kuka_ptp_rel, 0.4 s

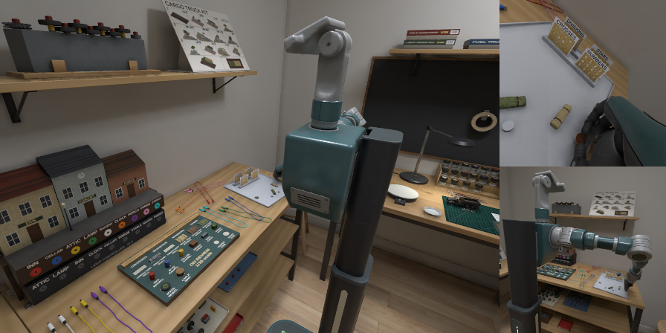R joints 60 92 -105 86 129 -10 -41, 393 -548 16, 0 0 -100, 100 2 0, 6, tips 18 32 107, 18 60 108, 6 44 64, -10 41 57, -21 41 52. Torso joints 744. Base. Camera -118 651 680, 48 -78 -40, -85 -53 2

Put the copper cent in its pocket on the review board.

PTP_REL {A1 -0.31, A2 0.79, A3 1.28, A4 0.86, A5 -3.70, A6 -0.74, A7 3.52}
GRIP(2.1)
SET_thumb({thumb_x -0.5, thumb_y -1.0, thumb_z 0.1})
SET_index({index_x -0.4, index_y 1.1, index_z 0.2})
SET_middle({middle_x 0.0, middle_y -0.6, middle_z 2.9})
SET_ring({ring_x -0.1, ring_y -0.5, ring_z 1.4})
SET_little({little_x -0.2, little_y -1.1, little_z 1.8})
